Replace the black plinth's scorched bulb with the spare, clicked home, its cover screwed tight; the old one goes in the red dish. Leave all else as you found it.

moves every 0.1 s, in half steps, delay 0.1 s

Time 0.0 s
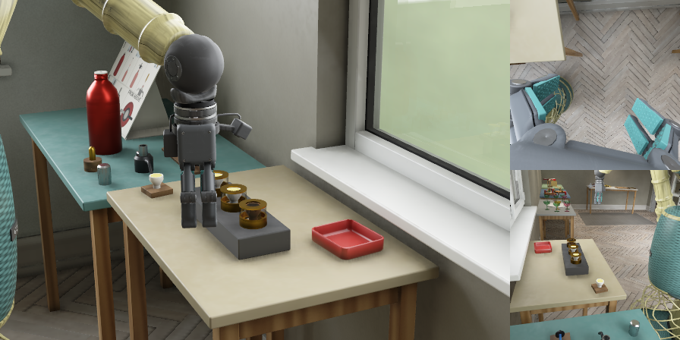C518 R476619558500600500509500400112e390523634

hold
R502500511500504500500e493496500
R503500525500508500500e481492498
R507500550498518499500e470490500
R514502578498530499500e464488505
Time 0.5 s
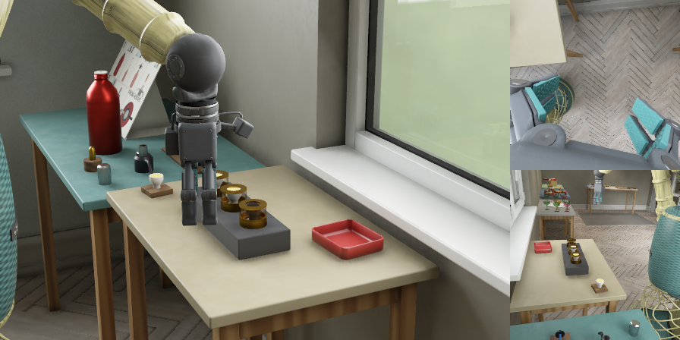C518 R476619561500600500504500400112e389522634

R516502598500540500500e463488509
R517502606503544500500e466492512
R512502580503534500500e470490493
R506500535e478484463
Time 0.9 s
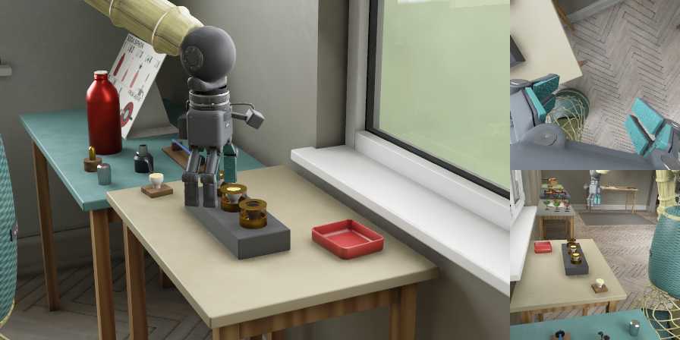C518 R480619584500600499473499404112e380520636

Re481480443
Re482480438
Re482482438
R499498502500500500500e483484439
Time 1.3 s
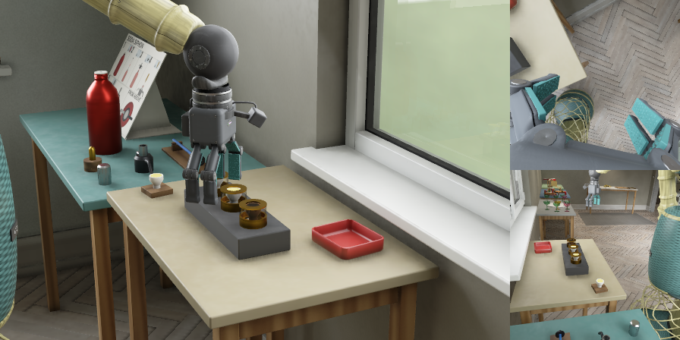C518 R480619584500600500472500404112e376516624

R502500517500508500500e489492469
R511502558500526500500e496502522
R518502599500540500494e504514568
R519502615500546500500e505520592
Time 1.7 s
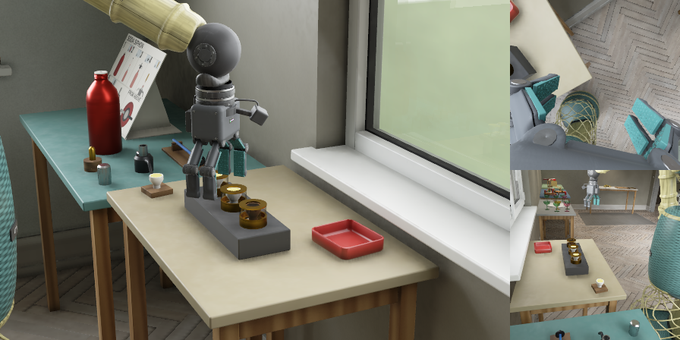C518 R482620596500600500456500410112e375516627

R514502594501540498500e501514558
R507502548501520498500e495498496
Re495488454
R501500496502500501500e497484438
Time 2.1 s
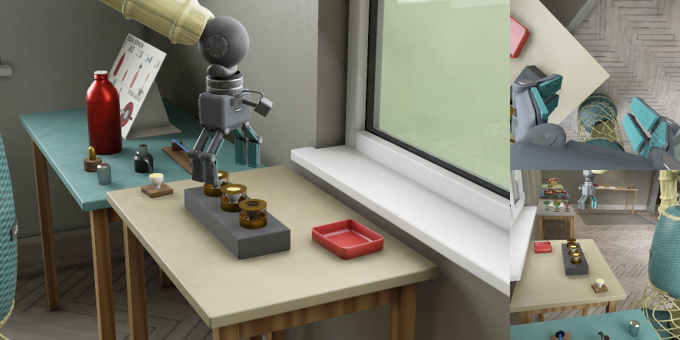C518 R484620608500600499440499420106e375518634

Re497486438
Re496488439
R499500502501502498494e497492445
R505500536501516498500e501498486
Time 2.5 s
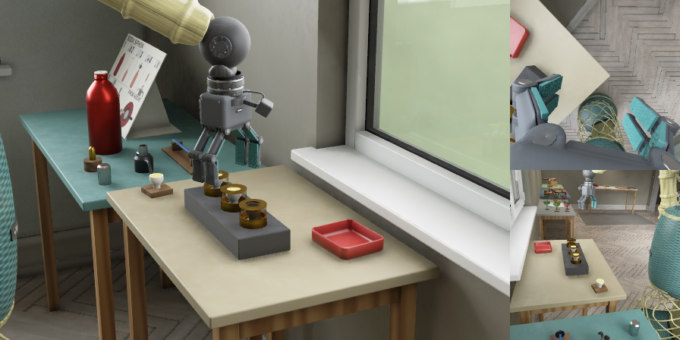C518 R485620608500600500440500420106e374515621

R513502582500534500489e509510544
R519502610499544502500e513518585
R519504615500546500494e512518570
R518508609501546498500e517510531
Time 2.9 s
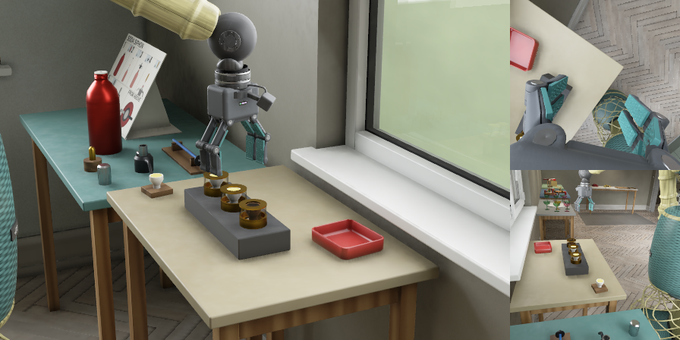C518 R488621629500600499419499442087e376517631

R519510605503546500495e524508508
R519522605503546500500e532510501
R519534605501548498500e539514502
R517548596501548498500e546516502
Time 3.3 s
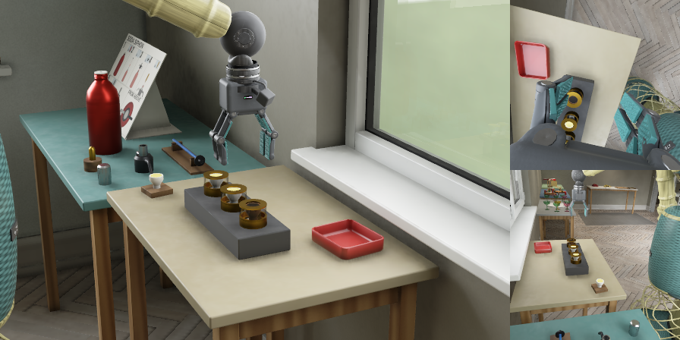C518 R491624649500600499405499469082e381519633

R516560585503546500500e552520502
R514564571503542500500e551520499
R509558554501540498500e547518498
R505546536501530498500e537512491
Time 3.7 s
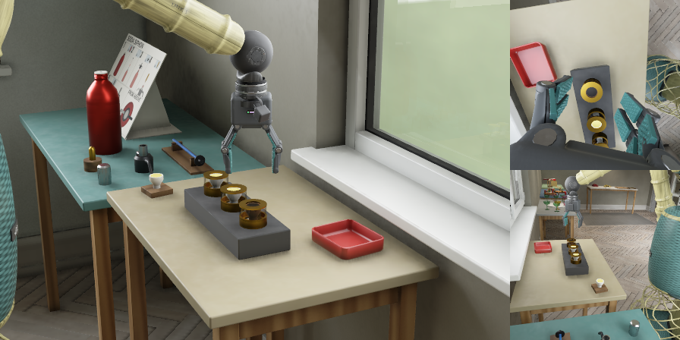C518 R495637666500600499400500503082e391523635

R503532522501518498500e531508483
R503516510503510500500e519504485
R500504503e506502492
R499500502500500500500e501500496
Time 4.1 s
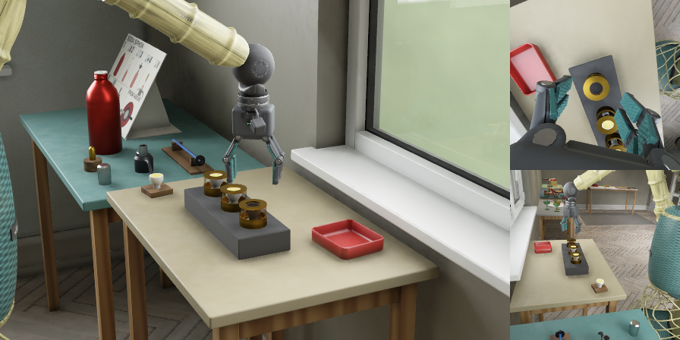C518 R495643670500600500401500516082e398525633

Re501500498
hold
hold
R500508500
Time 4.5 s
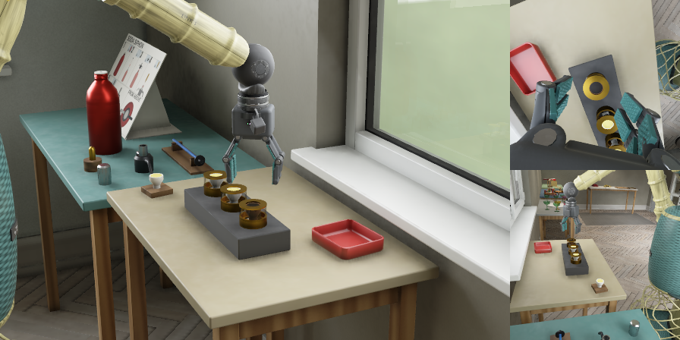C518 R495643671500600500401500516082e398525632

R499522502
R496540502
R496554502
R499556502
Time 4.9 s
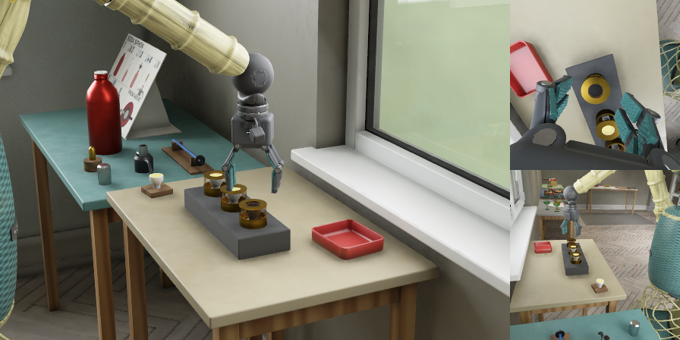C518 R495651671500600500401500515082e401527634

R499550502
R499542502
R500534500
R500524500
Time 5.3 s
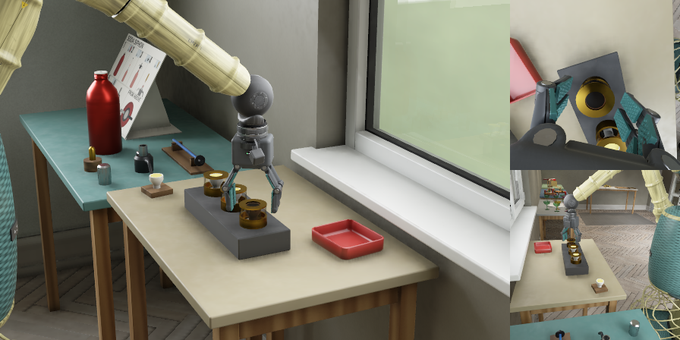C518 R495660671500600500401500516082e404530636

R500516500
R500510500
hold
hold
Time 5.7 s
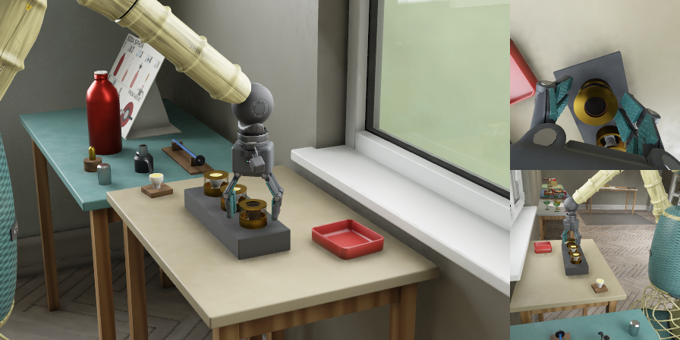C518 R495663671500600500401500516082e406531637

R497498500501500498460
R499498502500500500460
R500498500500500500460
R500500500500500500460
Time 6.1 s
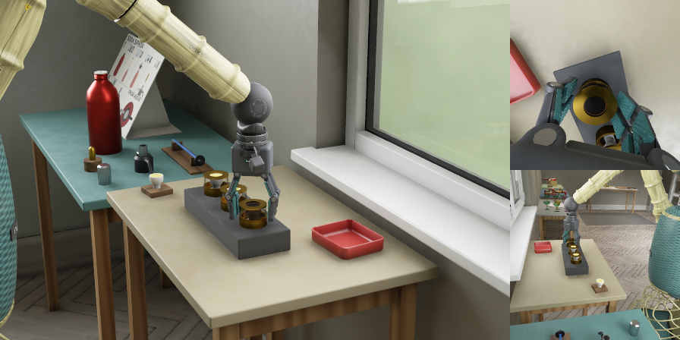C518 R495663671500600500401500516057e406531637

R501500498500500500490
R500500500500500500490
R500500500500498500490e504500491
R500502500500464500500e517500465
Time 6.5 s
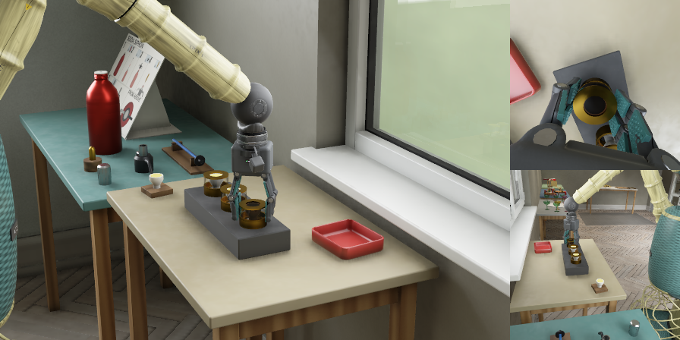C518 R495663671500600500401500515057e406531637

R501502498500422500500
R501502498500400500500e539504416
R501502498500394500500
R501502498500394500500
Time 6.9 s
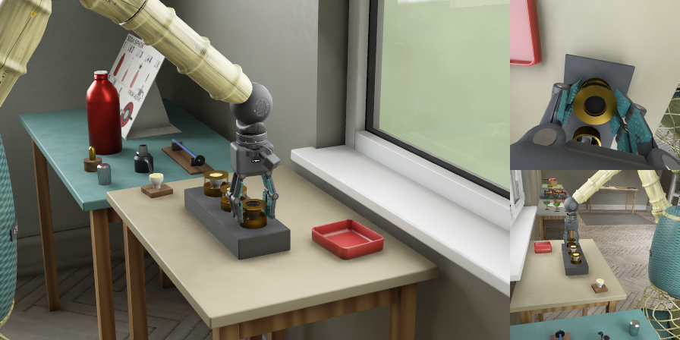C518 R494663671501600499413500451057e413532621

R501502498499396502500e547520412
R503502500500396503500
R503502500500394503500
R503502500499396502500
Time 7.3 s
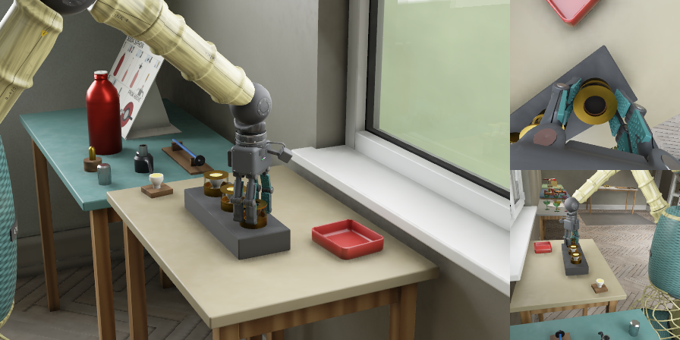C518 R494662671500600500464500407057e420535607

R503502500499396502500e544538428
R503502500499396502500
R503502500499396502500e544544435
R502504501498394499500
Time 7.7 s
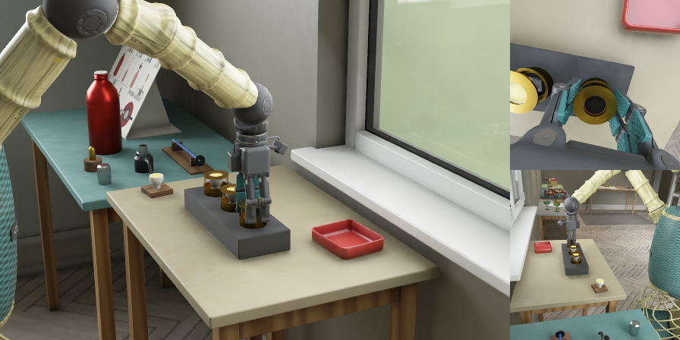C518 R494662671500600500540500408057e428542592

R502504501500396500500e540548445
R502504501500396500500
R502504501500394500500e535552454
R502504501500394500500
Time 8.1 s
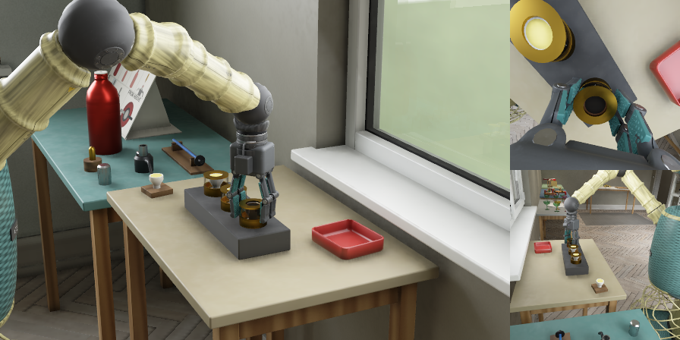C518 R495662671500600500593500464057e436552579

R500504503500396500500e532552461
R500504503500396500500
R500504503500396500500e530550467
R500504503499394502500
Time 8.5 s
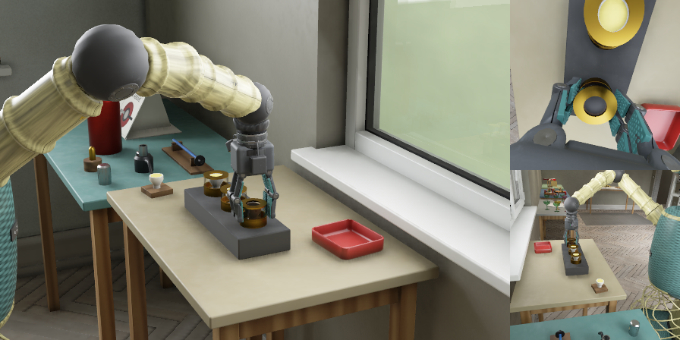C518 R495662671501600500592500540057e443562571

R499504502500394503500e525550474
R499504502500396503500
R499504502499394502500e523548480
R499504502499394502500
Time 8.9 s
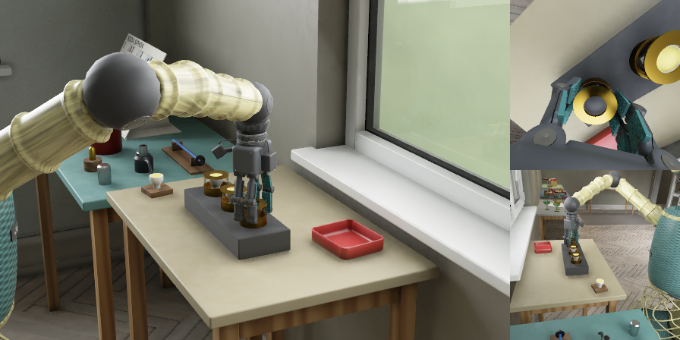C518 R495662671501600500536499593057e447572565

R499504502499398502500e521542486
R499504502499430502500
R499504502497472500500
hold
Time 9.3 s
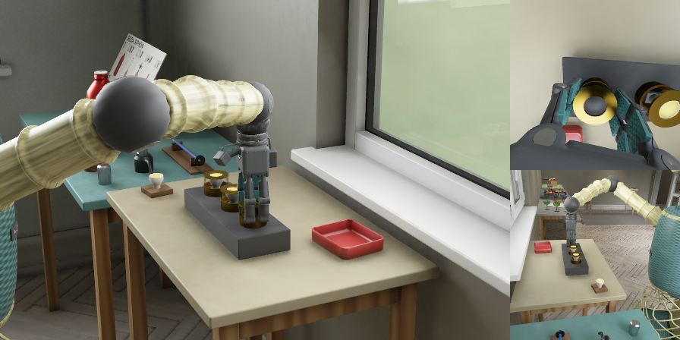C518 R495662671500600501477499597057e451580561

hold
R499506502497500500517
hold
hold
hold
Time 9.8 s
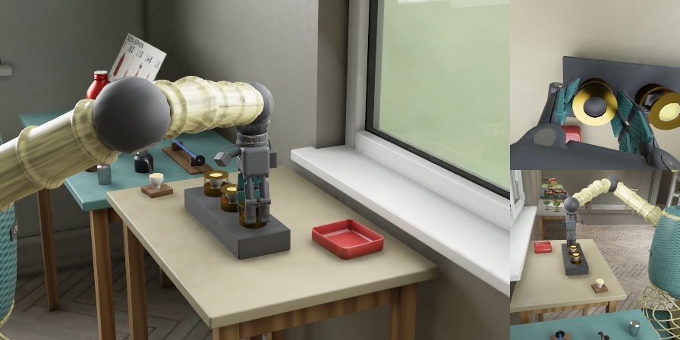C518 R495662671500600500476500597075e451580562

R498498499500516500500
R498498499500556500500e491482506
R499498502500588500500
R499498502500600500500e484462518
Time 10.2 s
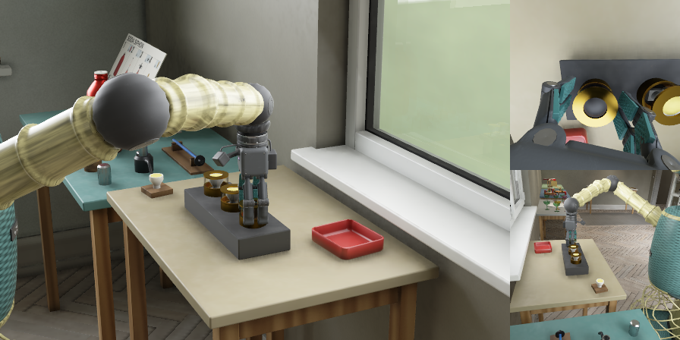C518 R495662671500600500504500600074e450576563

R500498500501602498500
R500500500501602498500e480460520
R500498500500602500500
R499498502500600500500e479458527
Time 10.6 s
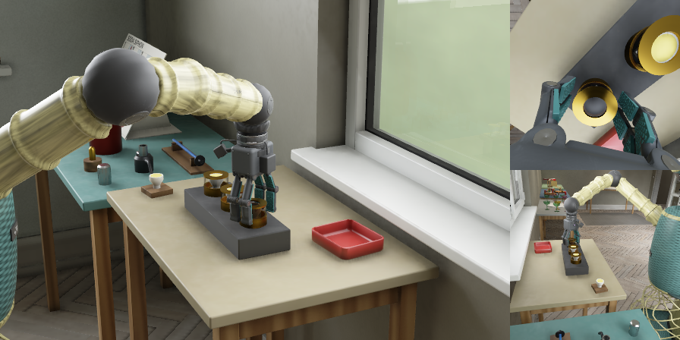C518 R495662671500600500566499575074e446569566

R500498500500602500500
R500500500500602500500e476456532
R500500500500602500500
R500498500500602500500e472456537
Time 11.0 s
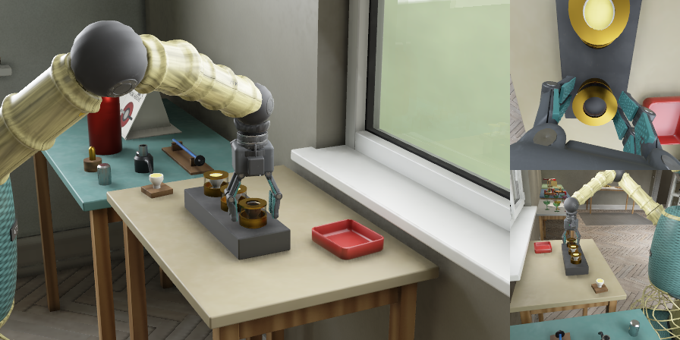C518 R495662671500600500600500499074e440557575

R500498500498600499500
R500498500498602499500e468454546
R499498502501602498500
R499498502501600498500
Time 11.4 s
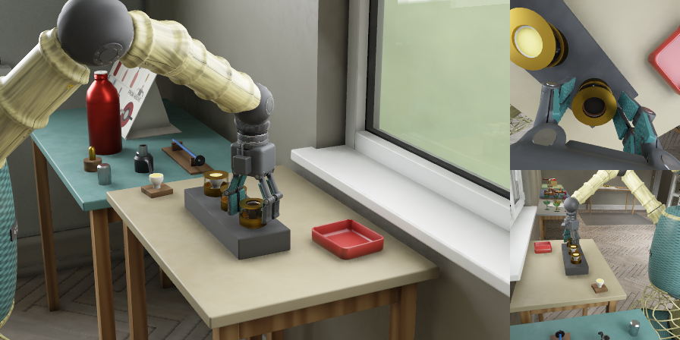C518 R495662671500600500577500436074e435550582

R500498500500602500500e464458558
R499498502500602500500
R500500500500602500500e462464564
R500500500500600500500
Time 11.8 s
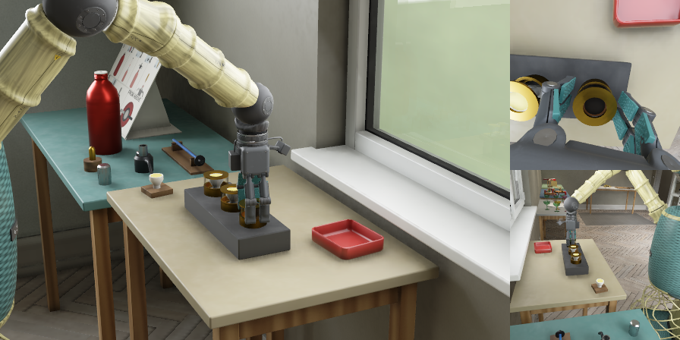C518 R495662671500600500511500401074e427540595

R500498500500584500500
R500498500500546497500
hold
R501500498500500500500
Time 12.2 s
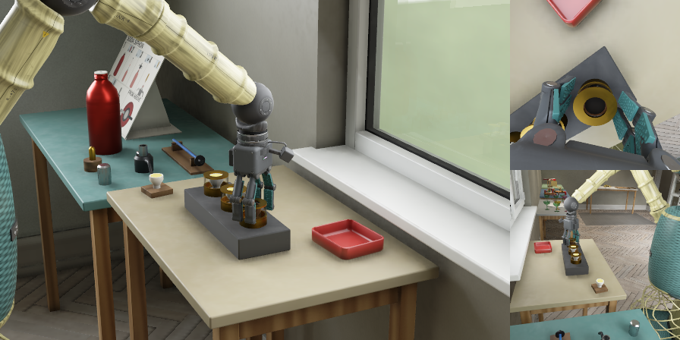C518 R495662671501600500454500411074e419535607

R500500500500500500460
R499500502500500500460
R499500502500498500460
R500500500500498500460e506504492
